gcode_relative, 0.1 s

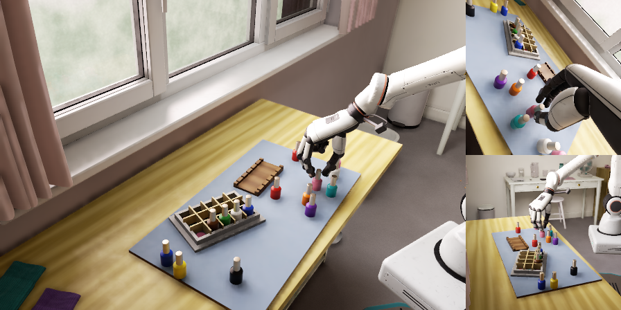R 490 121 76, 0 0 -100, 63 78 0, 18, tips 21 47 177, 33 87 178, 9 87 177, -14 57 94, -30 55 85. Camera -210 923 782, 69 -48 -54, -55 -83 3

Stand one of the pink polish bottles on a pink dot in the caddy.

G91 G1 X-0.6 Y-0.2 Z-0.1 A0.0 B0.0 C0.0 S11.1
M100 (thumb) 0.0 1.4 0.0
M100 (index) 0.0 -1.4 0.0
M100 (middle) 0.0 -1.4 0.0
